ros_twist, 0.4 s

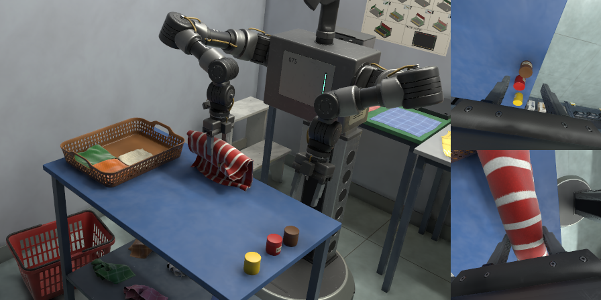R 421 -135 122, 0 0 -100, -100 1 0, 59. L 478 270 147, 26 0 -97, 1 100 0, 64. Base. Camera 1591 918 947, -67 -58 -47, -68 73 7

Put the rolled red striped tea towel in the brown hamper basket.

right_twist: {linear: {x: 0.036, y: -0.011, z: 0.042}, angular: {x: 0.00, y: 0.01, z: 0.04}}
right_gripper: {position: 0.050}
left_twist: {linear: {x: 0.000, y: 0.000, z: 0.000}, angular: {x: 0.00, y: 0.00, z: 0.00}}
left_gripper: {position: 0.064}
cmd_vel: {linear: {x: 0.000, y: 0.000}, angular: {z: 0.000}}
